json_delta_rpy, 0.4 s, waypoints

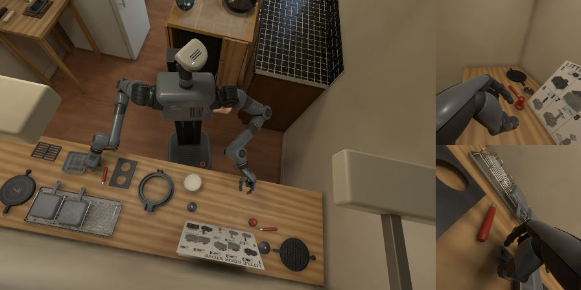R 284 -584 28, -7 -34 -94, 92 -38 7, 23, tips 17 20 124, 26 74 125, 6 44 75, -13 40 67. L 528 304 202, 67 -26 -70, -36 -93 1, 15, tips 17 -25 124, 25 -68 125, 6 -44 75, -13 -40 67. Base. Camera 696 11 1336, -36 13 -92, 8 99 11

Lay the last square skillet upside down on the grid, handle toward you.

{"right": {"grip": 0.14, "thumb": {"thumb_x": 0.0, "thumb_y": 6.3, "thumb_z": 0.0}, "index": {"index_x": -0.3, "index_y": -6.7, "index_z": 0.0}, "middle": {"middle_x": 0.0, "middle_y": 0.0, "middle_z": 0.1}, "ring": {"ring_x": -0.1, "ring_y": 0.0, "ring_z": 0.1}}, "left": {"position": {"x": 0.1, "y": 0.1, "z": 0.0}, "thumb": {"thumb_x": 0.1, "thumb_y": -0.1, "thumb_z": 0.0}, "index": {"index_x": 0.7, "index_y": -0.8, "index_z": -0.2}, "middle": {"middle_x": 0.0, "middle_y": 0.1, "middle_z": -0.8}, "ring": {"ring_x": -0.2, "ring_y": 0.0, "ring_z": 0.1}}}
